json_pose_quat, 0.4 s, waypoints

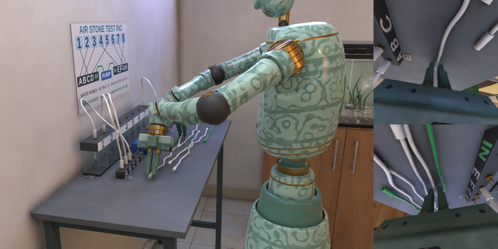R 480 -52 827, 1 -47 -88, 100 -3 2, 10. L 481 377 827, 2 47 -88, -100 -1 -3, 10. Base. Camera 117 1405 1304, 22 -93 -28, -97 -23 0
{"right": {"position": [0.480, -0.052, 0.827], "rotation": [0.177, 0.697, 0.675, -0.166], "gripper": 0.010}, "left": {"position": [0.481, 0.377, 0.827], "rotation": [0.181, -0.690, 0.681, 0.163], "gripper": 0.010}, "base": [0.000, 0.000, 0.000]}

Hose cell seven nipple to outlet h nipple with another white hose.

{"right": {"position": [0.481, -0.071, 0.868], "rotation": [0.151, 0.770, 0.616, -0.069], "gripper": 0.000}, "left": {"position": [0.486, 0.340, 0.872], "rotation": [0.135, -0.753, 0.641, 0.066], "gripper": 0.000}}
